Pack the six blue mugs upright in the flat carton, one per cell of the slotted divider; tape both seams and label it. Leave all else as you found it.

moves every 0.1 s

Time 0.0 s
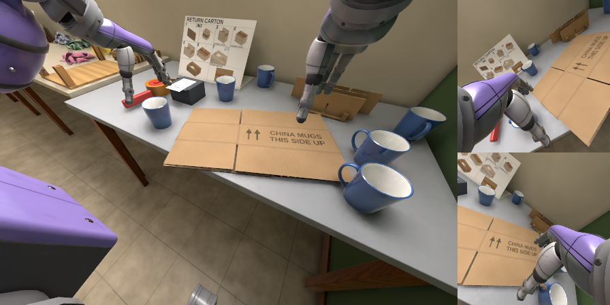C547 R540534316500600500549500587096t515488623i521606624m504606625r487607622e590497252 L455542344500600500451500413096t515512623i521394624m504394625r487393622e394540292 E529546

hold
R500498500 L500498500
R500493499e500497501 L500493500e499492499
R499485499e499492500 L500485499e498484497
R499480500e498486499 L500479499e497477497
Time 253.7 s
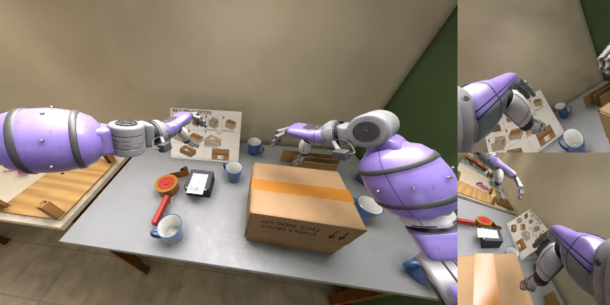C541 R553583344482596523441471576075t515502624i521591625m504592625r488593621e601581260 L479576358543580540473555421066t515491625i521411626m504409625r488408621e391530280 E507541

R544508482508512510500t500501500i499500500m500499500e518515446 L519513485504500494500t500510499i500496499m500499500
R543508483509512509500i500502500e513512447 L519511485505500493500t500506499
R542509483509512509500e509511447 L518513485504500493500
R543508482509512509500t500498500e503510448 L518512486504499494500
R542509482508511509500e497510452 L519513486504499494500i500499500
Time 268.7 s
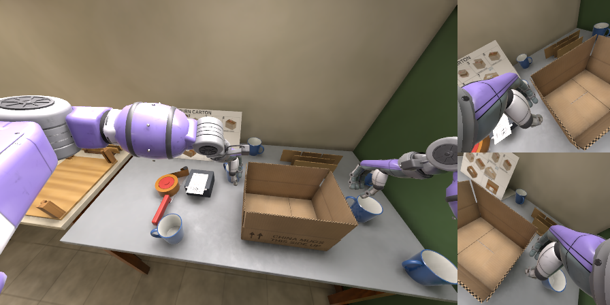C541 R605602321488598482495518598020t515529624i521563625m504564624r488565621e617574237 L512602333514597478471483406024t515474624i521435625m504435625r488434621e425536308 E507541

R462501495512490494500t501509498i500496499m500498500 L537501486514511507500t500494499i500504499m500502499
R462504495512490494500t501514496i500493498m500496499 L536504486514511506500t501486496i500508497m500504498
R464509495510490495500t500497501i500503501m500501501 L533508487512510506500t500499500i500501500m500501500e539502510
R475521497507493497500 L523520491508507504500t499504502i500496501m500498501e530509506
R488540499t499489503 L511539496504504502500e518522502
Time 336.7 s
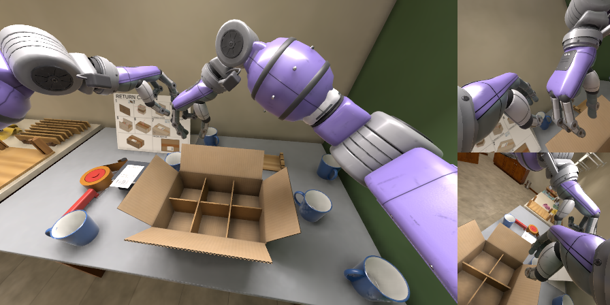C541 R480558336495600501401495512030t515524624i524569626m506570626r490540566e561539296 L464545351532589532465542416030t515476624i523431625m507431625r490460566e384527266 E507541

Lt500504501i500494502m499504498
Lt500514502i498482502m498516487
Lt500527500i495473500m499526467
Lt501529498i494473497m500519462
Lt500522497i494481496m501508470
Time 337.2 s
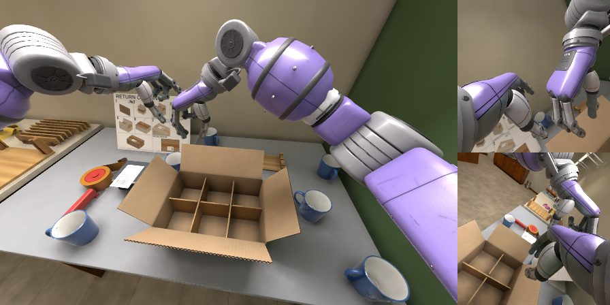C541 R480558336495600501401495512030t515524624i524569626m506570626r490540566e561539296 L464545351532589532465542416061t515505625i518400625m505456588r490460566e384527266 E507541

Lm501501481
hold
hold
hold
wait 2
L493516510496503505500
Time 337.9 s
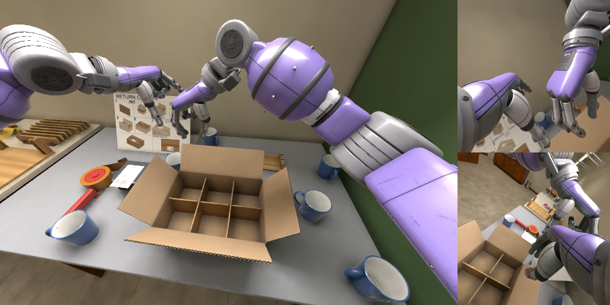C541 R480558336495600501401495512030t515524624i524569626m506570626r490540566e561539296 L464545351532589532465542416071t515512623i515394624m506457575r490460566e384527266 E507541

L486533520492507509500
L482541525490509511500
L482539525491508511500e511499519
L483538523492507511500
L483538523493507510500
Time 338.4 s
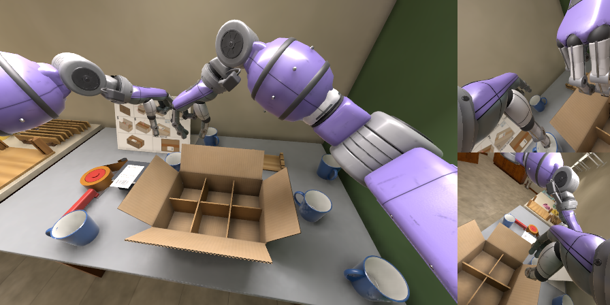C541 R480558336495600501401495513030t515524624i524569626m506570626r490540566e561539296 L455564362518597514448521417071t515512623i515394624m506457575r490460566e390528275 E507541

L482541523493507510500
L482539523495506510500
L483540523495506509500
L484537521495505508500
L490522513497503506500
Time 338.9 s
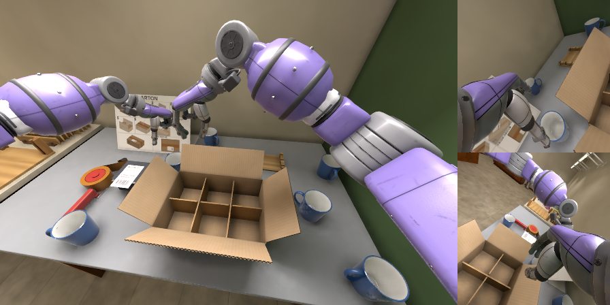C541 R480558336495600501401495513030t515524624i524569626m506570626r490540566e561540296 L445586374502600500436502423071t515512623i515394624m506457575r490460566e400534287 E507541

L497507505
hold
hold
hold
hold
L500499500
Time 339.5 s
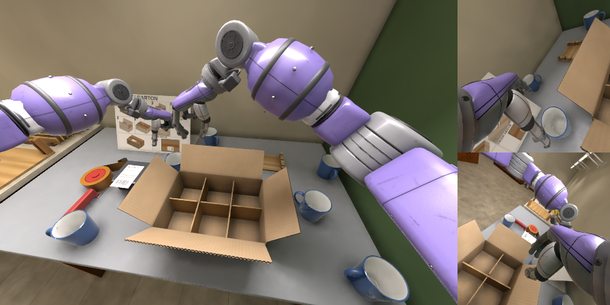C541 R480558336495600501401495512030t515524624i524569626m506570626r490540566e561540296 L444588375500600500435500424071t515512623i515394624m506457575r490460566e401534289 E507541

hold
hold
L500500501
hold
hold
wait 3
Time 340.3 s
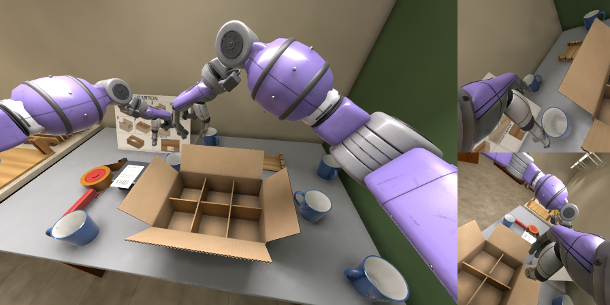C541 R480558336495600501401495512030t515524624i524569626m506570626r490540566e561540296 L444588375500600500436500424071t515512623i515394624m506457575r490460566e402534289 E507541

L500520500e501505501
L500539500e503513502
L500548500e505518504
L500544501e506518503
L500536500e505516503
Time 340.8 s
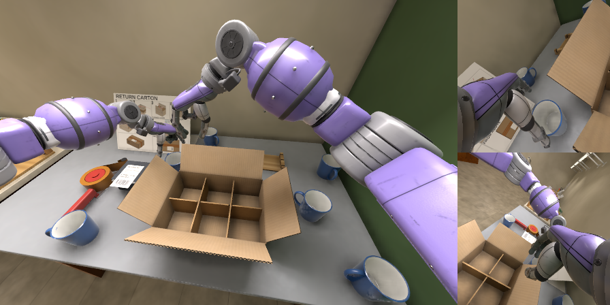C541 R480558336495600501401495513030t515524624i524569626m506570626r490540566e561539296 L444605375500600499435499424071t515512623i515394624m506457575r490460566e404540290 E507541

L500526500e504512502
L499525500e505512502
L500521500e505511502
L500514500e503507501
L500506500
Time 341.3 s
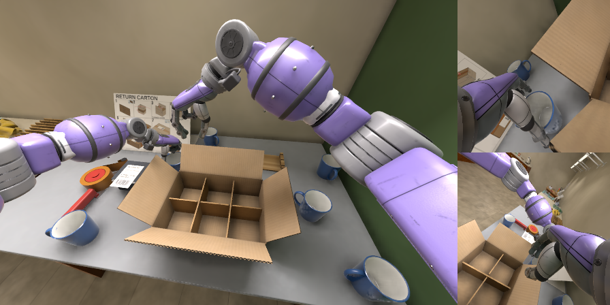C541 R480558336495600501401495512030t515524624i524569626m506570626r490540566e561539296 L444617375500600500435500424071t515512623i515394624m506457575r490460566e406546291 E507541

hold
hold
hold
Lt500496501i499510502
Lt500491501i499516502
Lt500487501i500509501
